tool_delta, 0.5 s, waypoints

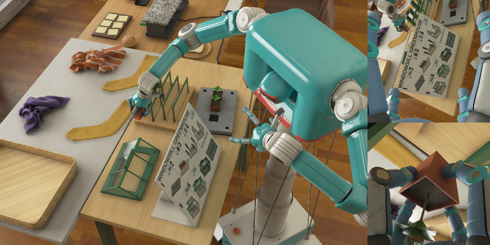R -256 1405 1391, -33 93 15, -45 -2 -89, 42, tips 0 -27 123, 30 0 123, 0 29 123, -29 0 123. L 183 1046 934, -30 51 80, 90 -13 42, 126, tips 0 73 123, 73 0 123, 0 -73 123, -73 0 123. Base. Camera 1564, -2 73 68, 100 3 0

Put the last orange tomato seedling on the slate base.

R528432420515501538485t500507498i492500498m500491497r508500498 L500500500 B500500500
